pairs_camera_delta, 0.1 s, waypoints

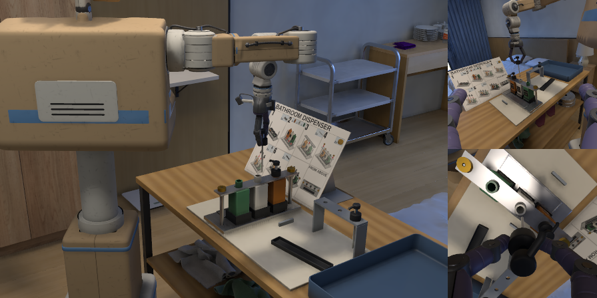R 121 -31 1874, 1 93 38, 35 -35 87, 26, tips 0 -21 146, 0 22 146. L -488 -188 1868, 99 12 -11, -16 43 -89, 126, tips 0 75 146, 0 -74 147. Base. Camera 1784, 0 -93 -37

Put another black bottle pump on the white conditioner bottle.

R: position x=-8 y=+1 z=+0 rotation rx=-0.1 ry=+4.0 rz=+1.7 grip=-15 thumb thumb_x=+0 thumb_y=+19 thumb_z=-7 index index_x=+0 index_y=-28 index_z=-12 | L: position x=+0 y=+0 z=+0 rotation rx=+0.1 ry=+0.0 rz=+0.0 | base forward=+0 left=+0 turn_left=+0.0
